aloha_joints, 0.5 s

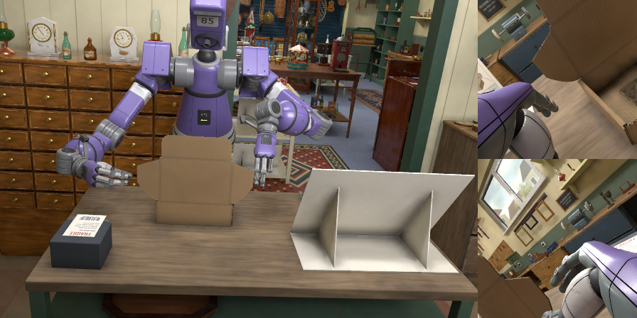R joints 53 29 -4 64 113 -62 -7, 605 -209 143, 2 99 -17, 99 1 17, 35, tips 15 22 125, 24 72 125, 6 72 125, -10 40 66. L joints 65 52 -42 124 40 -84 48, 496 189 120, 2 0 -100, -100 8 -2, 96, tips 15 12 123, 24 -104 125, 6 -106 125, -10 -40 66. Torso joints 447. Base. Camera 1776 22 630, -94 7 -33, 5 100 7
[1.135, 0.900, -0.735, 2.158, 0.694, -1.470, 0.830, 1.00, 0.015, 0.012, 0.123, 0.024, -0.104, 0.125, 0.006, -0.106, 0.125, -0.010, -0.040, 0.066, 0.930, 0.514, -0.067, 1.121, 1.969, -1.085, -0.130, 0.36, 0.015, 0.022, 0.125, 0.024, 0.072, 0.125, 0.006, 0.072, 0.125, -0.010, 0.040, 0.066, 0.447, 0.000, 0.000, 0.000]

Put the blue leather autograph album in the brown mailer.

[0.928, 1.296, -0.562, 2.078, 0.998, -1.079, 0.576, 1.00, 0.015, 0.012, 0.123, 0.024, -0.106, 0.125, 0.006, -0.105, 0.125, -0.010, -0.041, 0.065, 0.930, 0.514, -0.068, 1.120, 1.968, -1.085, -0.130, 0.36, 0.015, 0.022, 0.125, 0.024, 0.072, 0.126, 0.006, 0.072, 0.125, -0.010, 0.040, 0.066, 0.447, 0.000, 0.000, 0.000]
